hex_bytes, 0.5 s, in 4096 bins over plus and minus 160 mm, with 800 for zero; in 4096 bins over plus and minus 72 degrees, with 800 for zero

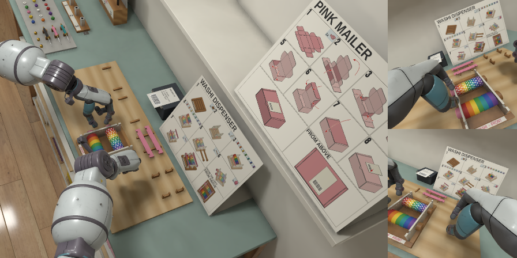R -51 1261 769, -12 97 23, 88 -1 47, 8, tips 21 38 153, 23 78 155, 8 54 93. L -146 1280 981, 10 97 -20, -88 -1 -47, 10, tips 22 -35 152, 24 -78 154, 9 -54 92. Base. Camera 1388, 12 79 61, 99 -16 0

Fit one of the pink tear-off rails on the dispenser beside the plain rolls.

6D68F2690801840800EED800800800800800800800800800A9E2E391E8008C880DE528008008007FC7F9805800800800800800800
